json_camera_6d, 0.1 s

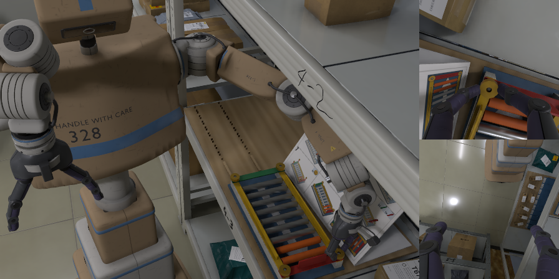R -267 120 784, -1 77 64, 88 -30 37, 126, tips 0 -74 146, 0 74 147. L 340 296 1178, 0 77 64, -77 40 -49, 22, tips 0 20 145, 0 -19 146. Base. Camera 1046, 0 -77 -64
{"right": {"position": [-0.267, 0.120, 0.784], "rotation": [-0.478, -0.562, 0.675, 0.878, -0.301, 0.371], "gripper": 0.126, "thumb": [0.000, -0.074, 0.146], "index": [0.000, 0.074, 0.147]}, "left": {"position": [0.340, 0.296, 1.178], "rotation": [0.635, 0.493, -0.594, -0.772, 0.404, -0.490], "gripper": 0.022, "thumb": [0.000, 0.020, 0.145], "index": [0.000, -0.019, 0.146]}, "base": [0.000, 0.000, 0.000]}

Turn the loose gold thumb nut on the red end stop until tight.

{"right": {"position": [-0.267, 0.120, 0.784], "rotation": [-0.478, -0.562, 0.675, 0.878, -0.302, 0.371], "gripper": 0.126, "thumb": [0.000, -0.074, 0.146], "index": [0.000, 0.074, 0.147]}, "left": {"position": [0.340, 0.295, 1.178], "rotation": [0.648, 0.487, -0.585, -0.761, 0.412, -0.501], "gripper": 0.007, "thumb": [0.000, 0.011, 0.142], "index": [0.000, -0.005, 0.141]}, "base": [0.000, 0.000, 0.000]}
